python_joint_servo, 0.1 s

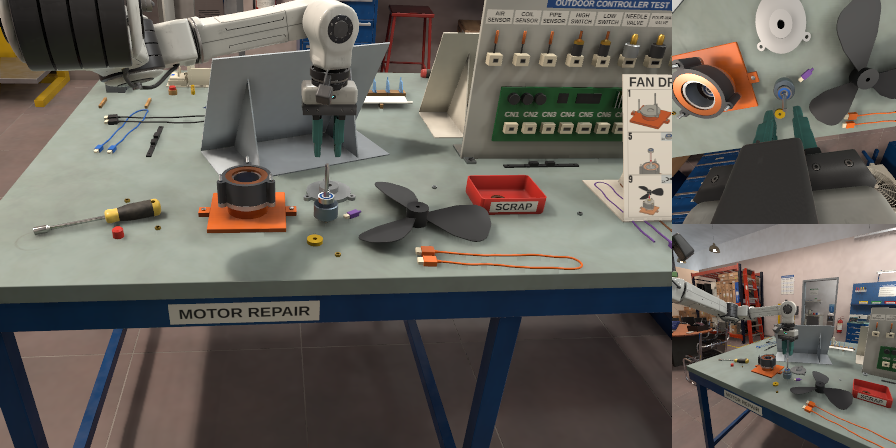R joints -25 68 81 86 -67 -97 -70, 809 -184 1035, 0 0 -100, 21 -98 0, 26. Torso joints 566. Base. Camera -211 -298 1479, 86 8 -51, 11 -99 4
arm.servo_j([-0.430, 1.186, 1.409, 1.497, -1.175, -1.691, -1.220])
arm.gripper.move(0.026)
torso.move(0.566)
base.move(0.000, 0.000, 0.000)

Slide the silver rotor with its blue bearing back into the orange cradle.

arm.servo_j([-0.431, 1.177, 1.414, 1.491, -1.166, -1.682, -1.215])
